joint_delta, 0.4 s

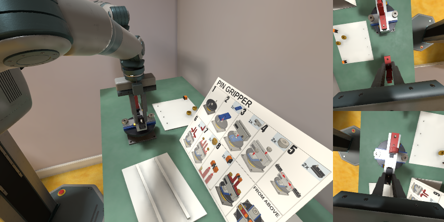R joints 110 5 -112 97 -71 68 155, 543 72 131, 0 0 -100, 94 33 0, 23. L joints 117 65 -107 129 103 -89 -8, 452 336 195, 0 0 -100, -94 -34 0, 21. Torso joints 673. Base. Camera 666 -472 519, -4 84 -55, 100 2 -3

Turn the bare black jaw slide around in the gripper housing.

R501458509479511498519477 L500500500500501500501479 B500500500
